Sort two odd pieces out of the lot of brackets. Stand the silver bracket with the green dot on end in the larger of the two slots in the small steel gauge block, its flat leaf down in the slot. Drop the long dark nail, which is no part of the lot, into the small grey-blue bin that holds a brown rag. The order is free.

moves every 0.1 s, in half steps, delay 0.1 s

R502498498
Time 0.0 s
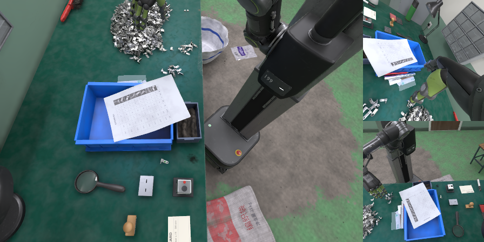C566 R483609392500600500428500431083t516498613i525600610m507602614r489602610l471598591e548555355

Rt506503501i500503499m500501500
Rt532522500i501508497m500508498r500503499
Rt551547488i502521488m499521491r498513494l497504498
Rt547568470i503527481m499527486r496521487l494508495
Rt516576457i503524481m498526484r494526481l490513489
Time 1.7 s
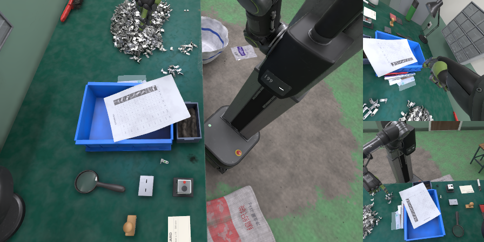C566 R483609392500600500428500431000t536579592i530606606m506546566r489543562l473542556e548555355

R502530496498518496500t498492498
R501548492496530494500
R503560490493538492500t499497499
R503568488493544490500
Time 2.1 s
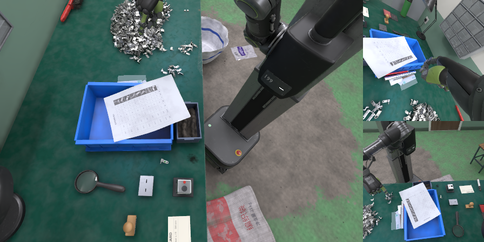C566 R483615392502600498420501440000t534573588i530605607m506547562r488544558l474542554e548557353

R503572488493544490500
R503574490495544490500
R503576492495546490500
R501572492493544490500
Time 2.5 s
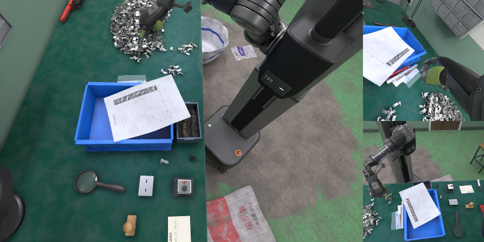C566 R483630389508599491405505468000t533571587i530605607m506547562r488544558l474542554e547562346

R504570494493544490500
R504568496493544490500
R502564496493544490500
R502564498495544490500
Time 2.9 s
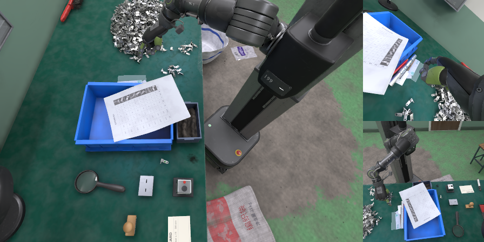C566 R484645388511598483401511499000t533571587i530605607m506547562r488544558l474542554e545568342

R502568500495544490500
R502558500495538492500
R502544500496530494500
R502526500498518498500
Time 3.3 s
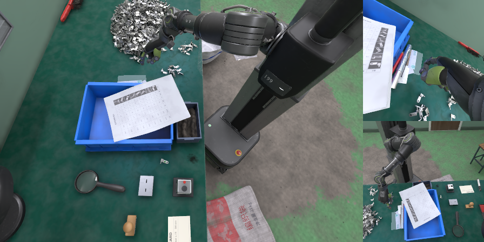C566 R484659388512596475406519528000t533571587i530605607m506547562r488544558l474542554e543574340

hold
R502500500
hold
hold
hold
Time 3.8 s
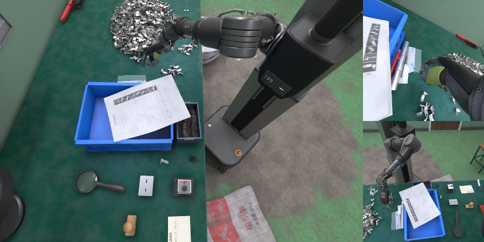C566 R484662388511596474409520535000t533571587i530605607m506547562r488544558l474542554e542575339

hold
hold
R504496498
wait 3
R506512494502494504500
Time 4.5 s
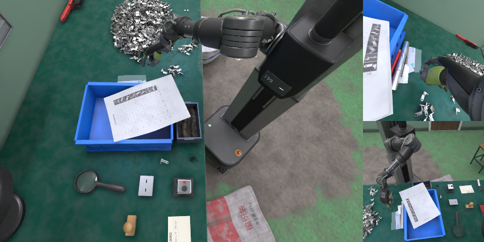C566 R484662387511596474409520535000t533571587i530605607m506547562r488544558l474542554e542575339

R511528487507488510500e502506494
R516542479509482515500e500504498
R520548476511478517500e498506498
R522550476513478519500e496516494
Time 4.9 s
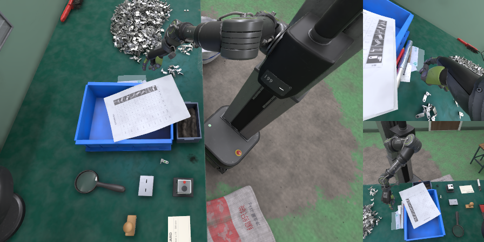C566 R485666386508597477406515531000t533571587i530605607m506547562r488544558l474542554e542576339

R522550476513478519500e493526490
R519540481509482515500e493528490
R513530487507488512500e493526492
R507526489e490514503
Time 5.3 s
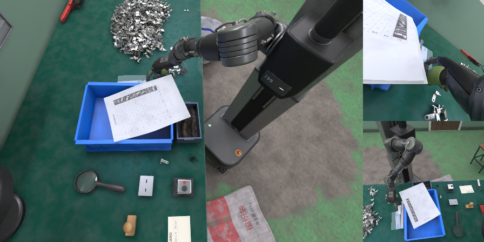C566 R489677381498599487401500515000t533571587i530605607m506547562r488544558l474542554e541580337

R503524490e485504511
R502516494e487500511
Re494498504
hold
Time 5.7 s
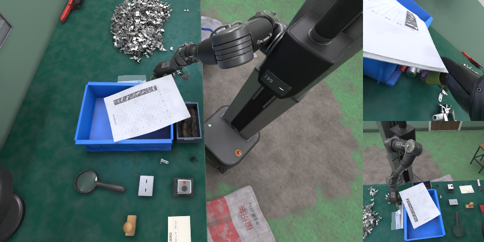C566 R490682379496599488401497513000t533571587i530605607m506547562r488544558l474542554e539582338

hold
hold
R502500498500498502500
R502502498
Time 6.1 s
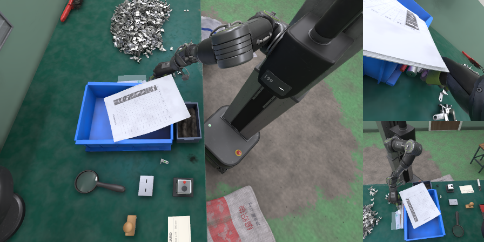C566 R490682379496599488401497513000t533571587i530605607m506547562r488544558l474542554e539582338

R502502498
R502502498
R502504500
hold
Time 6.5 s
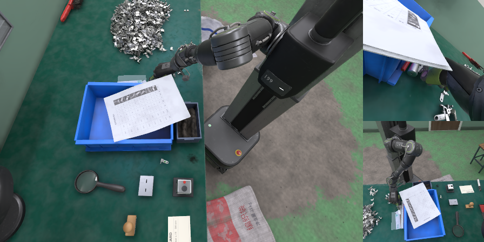C566 R490683379495599488401496512000t533571587i530605607m506547562r488544558l474542554e539583338

R502502500
R502502500
R502504500
hold
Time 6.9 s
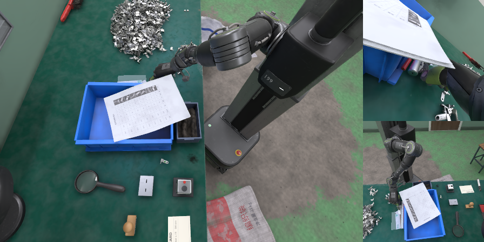C566 R490684379495599488401496512000t533571587i530605607m506547562r488544558l474542554e539583338

R502502500
R502504500i500499501
hold
R500498498
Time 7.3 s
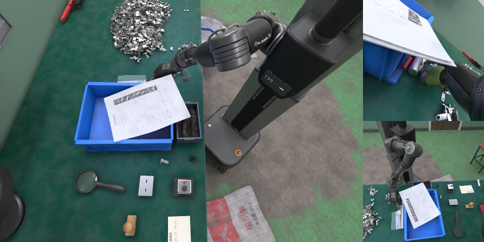C566 R490684379494599488401496512000t533571587i531605607m506547562r488544558l474542554e538584338

R500498498
Ri499500500
hold
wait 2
R500500502
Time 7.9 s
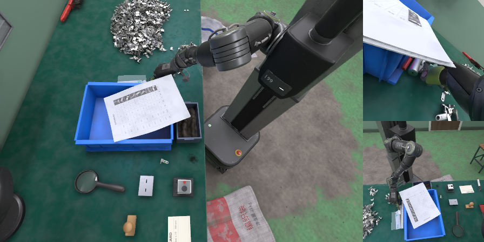C566 R490684379495599488401496512000t533571587i530605607m506547562r488544558l474542554e538584338

R500500504500500498500
R501502510
R501500514i500500499
R499500520
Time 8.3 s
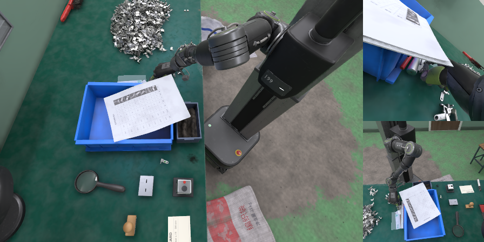C566 R490684380495599488401496511000t533571587i531605607m506547562r488544558l474542554e537584338

R500500522i499498500
R499500520
R501498514
R503494508i499498501
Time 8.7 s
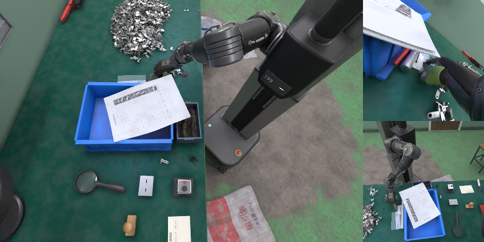C566 R489684384495599488401497512000t533571587i531604606m506547562r488544558l474542554e535585341

R502490504
R500482500i499500501
R500476500i500501500
R502482498
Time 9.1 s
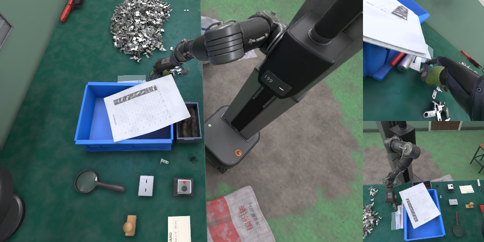C566 R489682385495599488401497512000t533571587i530603607m506547562r488544558l474542554e535583341

hold
hold
hold
hold
R502502494504492506500
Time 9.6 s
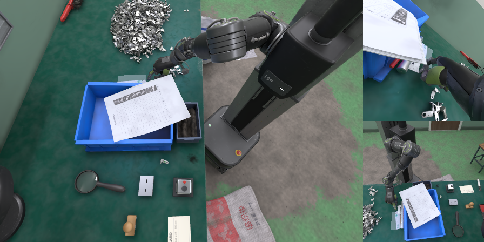C566 R489681385496599488401497512000t533571587i530604607m506547562r488544558l474542554e536581341

R503506486507482510500
R505510482509478511500
R505510482507478512500
R503512488505486508500
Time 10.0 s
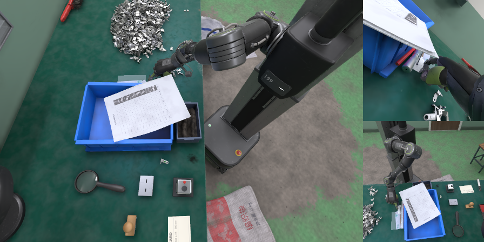C566 R490682382491599492400491500000t533571587i530604607m506547562r488544558l474542554e536585339

R502514494
R502512498
R502508500
R502504500
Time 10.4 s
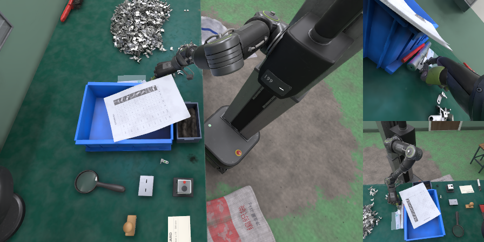C566 R490685381489599493401488495000t533571587i530604607m506547562r488544558l474542554e536589338

R502502500
R502502502
R500502504
R500502506
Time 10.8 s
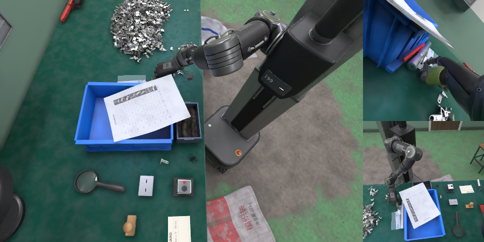C566 R490685382488599493401488495000t533571587i531605607m506547562r488544558l474542554e536590338

R501500508
R501500508
R501500508
hold
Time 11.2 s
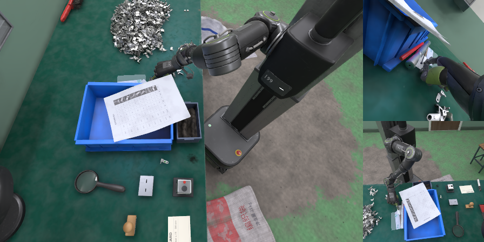C566 R489685383488599493401488495000t533571587i531605607m506547562r488544558l474542554e535590339

Ri499498501
hold
hold
R502502504e500508498
R500502506i498498501
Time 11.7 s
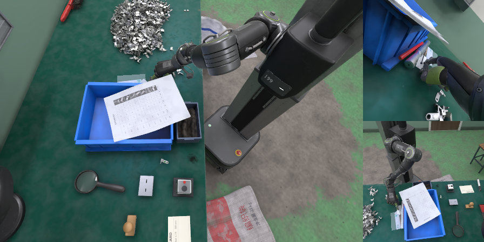C566 R489685383488599493401488495000t533571587i531605607m506547562r488544558l474542554e534590339

R501502510
R501502510i498497501
R501502510
R501502510i498496502
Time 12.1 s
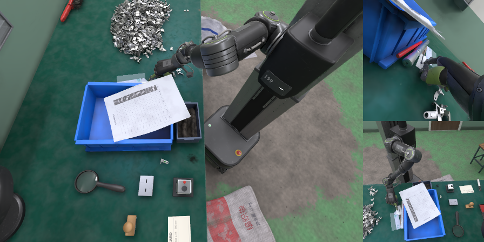C566 R489685385488599492401488495000t533571587i531605607m506547562r488544558l474542554e534592339

R503500510
R503500510
R502498506i498497501
R502494502i498497501
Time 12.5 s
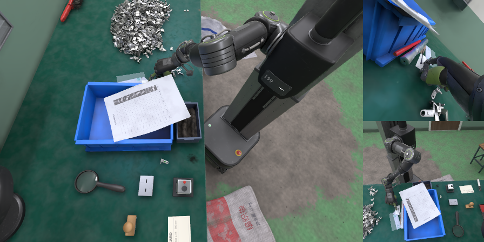C566 R489685387488599492401488495000t533571587i531605607m506547562r488544558l474542554e532592340

R502484500i498497501
R502478498
R502482498i501501499
Ri502502499
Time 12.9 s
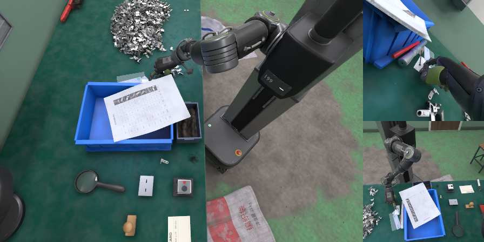C566 R489682387489599493401488495000t533571587i529602608m506547562r488544558l474542554e533590340

hold
hold
hold
R499494486495510492500
R498490474489520483500
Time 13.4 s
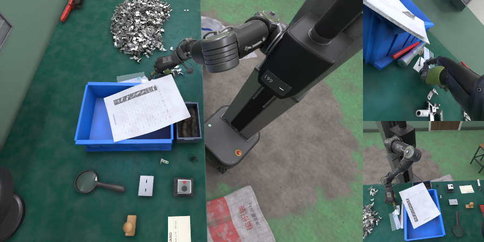C566 R489682387489599493401489496000t533571587i530604607m506547562r488544558l474542554e534589340

R498488470486526479500
R498488472486528479500
R498488472488526479500
R498488470488526479500
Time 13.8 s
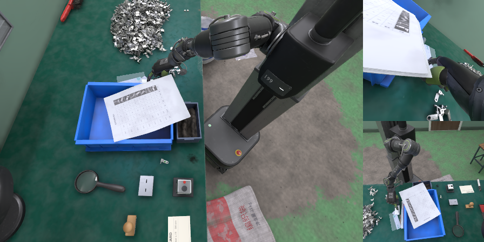C566 R489680381501599484401504515000t533571587i531604607m506547562r488544558l474542554e537579341

R498488470488526479500e508450531
R498490472489524481500
R499498480493516488500
R501506488
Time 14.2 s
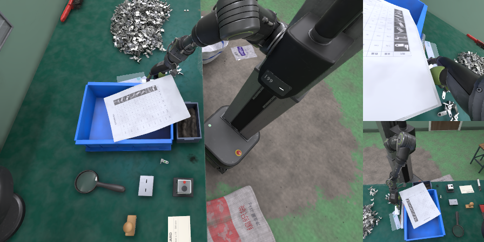C566 R488678375511596474407519531000t533571587i531604607m506547562r488544558l474542554e539568348

R502508494
R502508498
R502506500
R502504500
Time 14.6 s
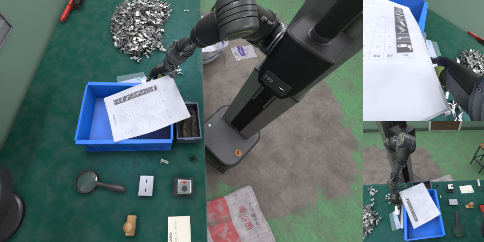C566 R488680374512596474407520532000t533571587i531604607m506547562r488544558l474542554e538569348

R500502500
R500500502500502500500
R500500504500504500500
R498498506500506500500
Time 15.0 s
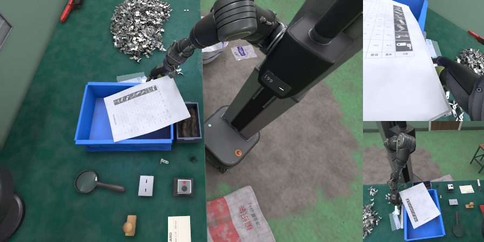C566 R488681374512596474408520532000t533571587i531604607m506547562r488544558l474542554e538569348

R497498510500508500500
R495498512500508500500
R495498512500510500500
R495498512500510500500
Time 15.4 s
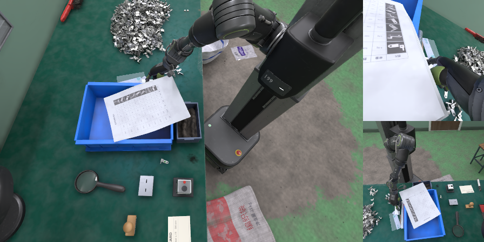C566 R487681376511596473410521538000t533571587i531604607m506547562r488544558l474542554e537569349

R493498513500510500500
R493498511500510500500
R493498511500510500500
R493498511500510502500
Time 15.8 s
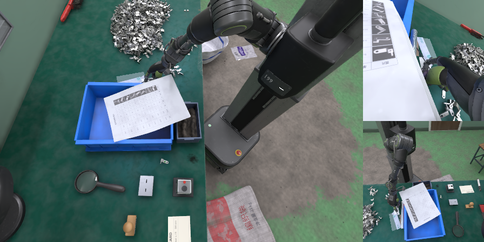C566 R485681379509596472413521544000t533571587i531604607m506547562r488544558l474542554e536569352

R495498508500508502500
R496496506
R498484502500502500500
R500472502500504500500
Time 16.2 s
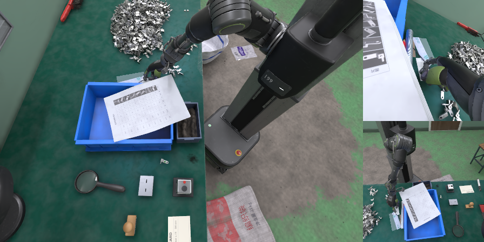C566 R484680380507596472415520548000t533571587i531604607m506547562r488544558l474542554e535568353

R499470508502512502500
R493476517504524504500
R488486521504532506500
R486492523504534506500
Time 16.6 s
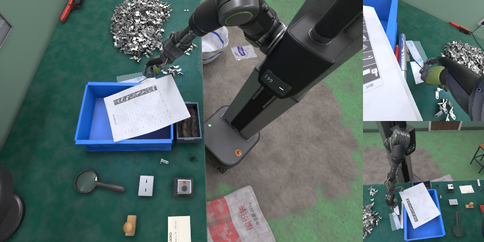C566 R483675383502596473421518558000t533571587i531604607m506547562r488544558l474542554e537564355

R488496525506536506500
R488496525506536506500
R486496523506536506500
R486496523506534506500
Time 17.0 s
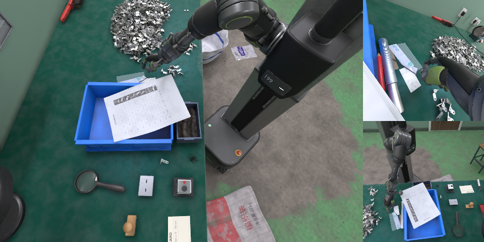C566 R479674388492597477438513577000t533571587i531604607m506547562r488544558l474542554e538565353

R489496519504528506500
R495498512504520504500
R498498504502510502500
hold
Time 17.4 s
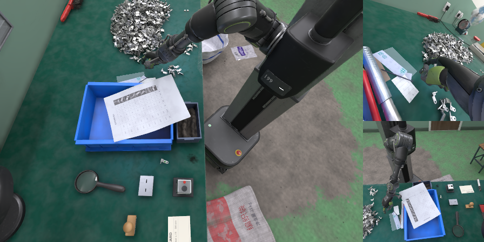C566 R477674392486597482452509587000t533571587i531604607m506547562r488544558l474542554e537567352

R502498500
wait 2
Rt500499502i499500500
Rt499487513i496500501m500500501
Rt494463525i492498501m500501504r500500502l500501500
Rt489438525i489497502m501501505r500501504l500501502
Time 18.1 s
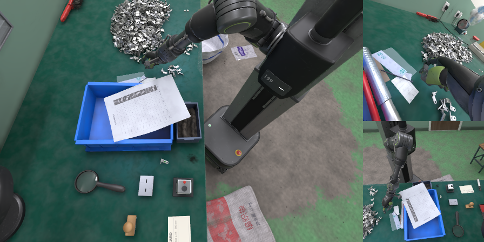C566 R477674392485597483453509588000t533569590i529604607m506547562r488544558l474542554e537567352

Rt487443516m501502507l501501503
Rt487457504i494498501m500502506r500501504l501501503
Rt492477498m500502504r500502503l500501502
hold
